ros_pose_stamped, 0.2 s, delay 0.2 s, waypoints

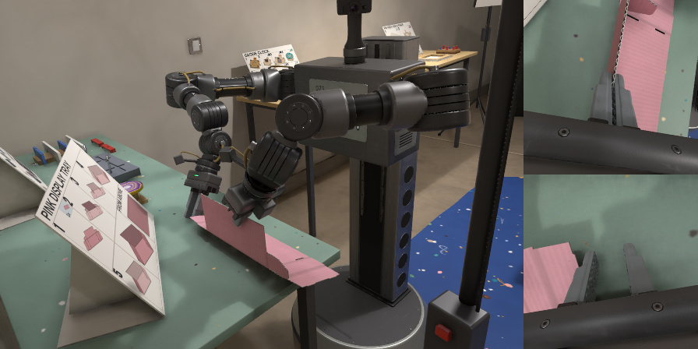R 603 -121 22, 60 15 -79, 1 -98 -18, 30. L 632 147 127, 0 -60 -80, -100 -1 0, 1. Base. Camera 1030 733 533, -57 -71 -40, -75 65 -9
right_pose: {position: {x: 0.6033, y: -0.1215, z: 0.0217}, orientation: {x: -0.945, y: 0.024, z: -0.316, w: 0.086}}
right_gripper: {position: 0.0297}
left_pose: {position: {x: 0.6317, y: 0.1473, z: 0.1270}, orientation: {x: 0.673, y: -0.667, z: 0.226, w: 0.225}}
left_gripper: {position: 0.0012}
base: {forward: 0.0000, left: 0.0000, turn_left: 0.000}

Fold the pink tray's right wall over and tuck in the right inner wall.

right_pose: {position: {x: 0.6029, y: -0.1079, z: 0.0282}, orientation: {x: -0.938, y: 0.042, z: -0.314, w: 0.138}}
left_pose: {position: {x: 0.6332, y: 0.1473, z: 0.1218}, orientation: {x: 0.674, y: -0.668, z: 0.220, w: 0.227}}
left_gripper: {position: 0.0000}
base: {forward: 0.0001, left: 0.0000, turn_left: 0.001}
